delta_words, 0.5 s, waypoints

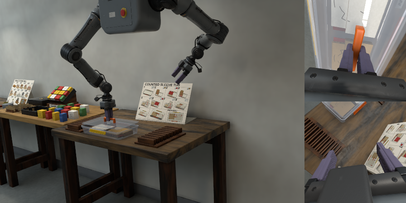R 134 256 2051, -66 74 14, -15 -32 94, 94. L -311 498 2071, 3 100 1, 65 -3 76, 15. Base. Camera 1398, -1 19 98, 100 6 0

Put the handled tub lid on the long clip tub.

R right 0 L left 2 down 6 near 2 tipright 1 close 15 B500500500
